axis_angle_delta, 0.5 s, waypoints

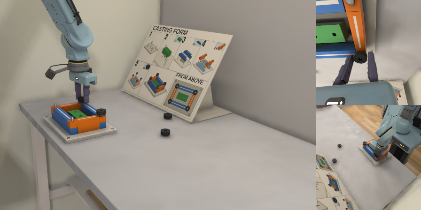R 495 151 69, 0 0 -100, -16 99 0, 36. Camera 87 -837 390, 57 76 -31, 81 -59 4

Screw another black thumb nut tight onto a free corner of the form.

position: -1.4 -1.3 0.0; rotation: 0.00 0.00 1.00 67.5
